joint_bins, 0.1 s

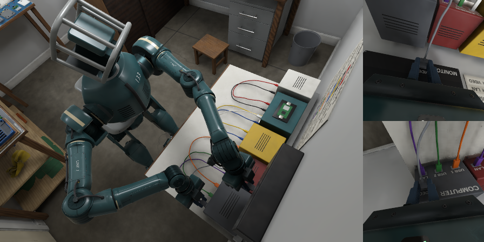R joints 102 38 -113 101 -111 62 -109, 556 -169 95, 46 -1 -89, 1 100 -1, 19. L joints 101 -13 -93 27 -98 76 -138, 674 -40 226, 46 0 -89, 1 100 0, 19. Torso joints 343. Base. Camera 672 -232 982, -39 31 -86, 80 58 -15

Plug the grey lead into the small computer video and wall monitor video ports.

128 128 128 128 128 128 128 0 128 127 128 126 128 128 127 0 128 128 128 128
